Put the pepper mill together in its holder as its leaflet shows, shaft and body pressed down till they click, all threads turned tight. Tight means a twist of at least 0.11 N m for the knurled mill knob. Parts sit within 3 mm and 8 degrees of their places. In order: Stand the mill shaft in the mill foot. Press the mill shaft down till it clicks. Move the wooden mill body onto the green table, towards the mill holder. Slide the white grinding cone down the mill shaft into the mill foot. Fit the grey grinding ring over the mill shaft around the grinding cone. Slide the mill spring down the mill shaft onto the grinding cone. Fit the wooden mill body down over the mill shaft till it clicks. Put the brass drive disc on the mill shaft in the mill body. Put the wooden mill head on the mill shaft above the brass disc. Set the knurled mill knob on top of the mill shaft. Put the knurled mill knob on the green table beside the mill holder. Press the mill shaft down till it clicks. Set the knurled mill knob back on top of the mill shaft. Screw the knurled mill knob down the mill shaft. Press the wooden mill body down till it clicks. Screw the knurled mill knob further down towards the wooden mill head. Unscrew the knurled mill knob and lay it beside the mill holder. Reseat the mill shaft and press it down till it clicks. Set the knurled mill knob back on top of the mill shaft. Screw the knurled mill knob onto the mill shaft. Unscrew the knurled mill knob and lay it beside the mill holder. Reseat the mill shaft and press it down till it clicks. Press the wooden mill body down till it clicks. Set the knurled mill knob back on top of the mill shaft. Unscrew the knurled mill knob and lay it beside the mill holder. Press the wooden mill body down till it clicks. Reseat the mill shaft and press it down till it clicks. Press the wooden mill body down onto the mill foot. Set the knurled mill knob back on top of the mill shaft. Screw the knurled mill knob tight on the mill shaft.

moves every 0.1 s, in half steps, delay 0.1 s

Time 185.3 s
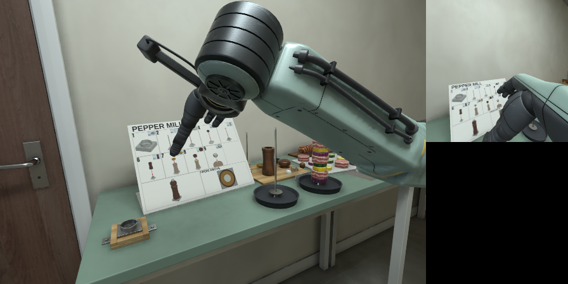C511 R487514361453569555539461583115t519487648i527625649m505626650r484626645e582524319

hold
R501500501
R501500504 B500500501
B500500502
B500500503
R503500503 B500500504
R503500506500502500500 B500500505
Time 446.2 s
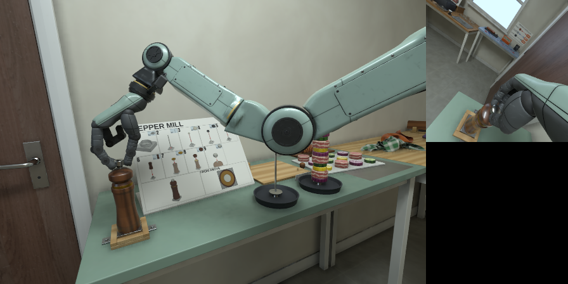C511 R441532372500600501406500465013t520541648i531574649m508572649r487552567e538516360

R498498501500444500500
R500496500497446500500
R500496500498452501500
R501496502500464500500
R501496502500480500500
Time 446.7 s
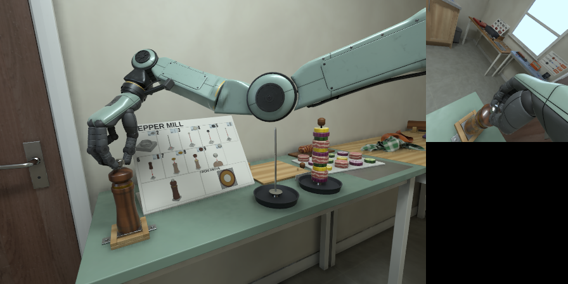C511 R440531372500600500436500423013t520541648i531574649m508572649r487552567e532498367

R500492500i496480492m499488495
R500492500
hold
R503496500
R508498501
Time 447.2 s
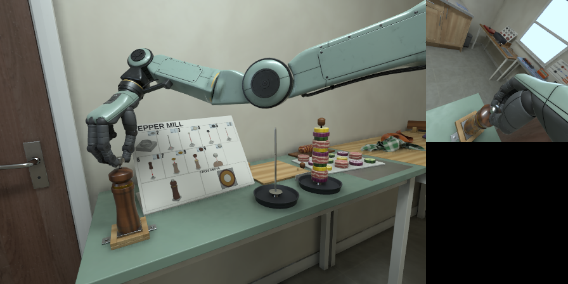C511 R441530372500600500443500418013t520541648i530575649m507571649r487552567e531493367

hold
hold
hold
R500502500500520500500
R497502500500540500500
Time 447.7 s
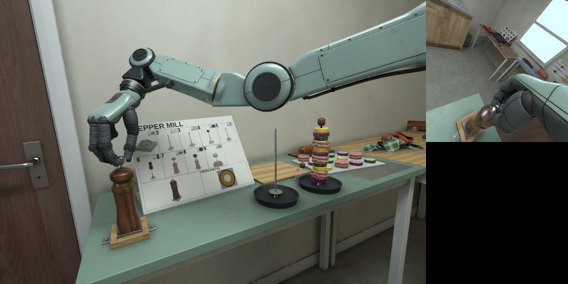C511 R441530372500600500441500419013t520541648i530575649m507571649r487552567e532498367

R496504498502546499500
R497504500502554499500
R500506500500564500500
R500508497500556500500t503531487
R500510497500530500500
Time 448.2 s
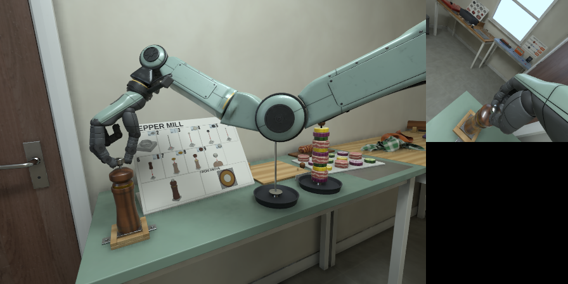C511 R441531372500600500409500459013t520541648i530575649m507571649r487552567e538515361

R500512500
R500518500502500499500
R500520500
R500520500
R500518500500486497500
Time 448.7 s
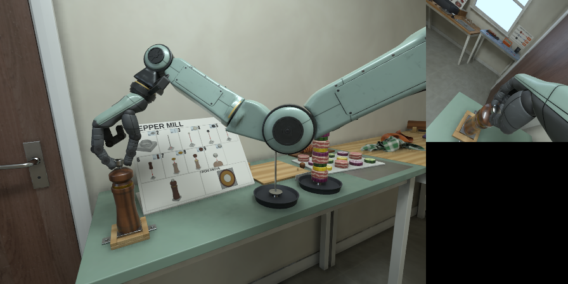C511 R441532372499600500405499467013t519541648i530574649m507571649r487552567e538517360

R498510501500458497500
R500502503500440497500
R500498503499444498500
R500494500499452498500
R500490500500456500500
